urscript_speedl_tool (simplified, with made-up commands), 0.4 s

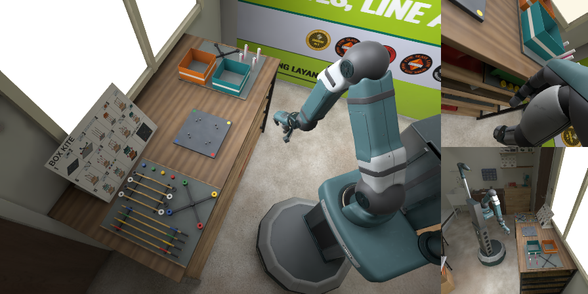R 243 993 637, 15 98 10, -56 0 83, 20, tips 15 22 124, 15 71 125, 6 44 75. Base. Camera 1076, -3 88 48, 100 3 0

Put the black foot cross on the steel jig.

speedl(in_tool([0.003, -0.001, 0.000, 0.00, 0.00, 0.00]), a=5)
rq_move(202)
set_thumb([0.000, 0.000, 0.000])
set_index([0.000, 0.000, 0.000])
set_middle([0.000, 0.000, 0.000])
set_base([0.205, 0.018, 0.446])
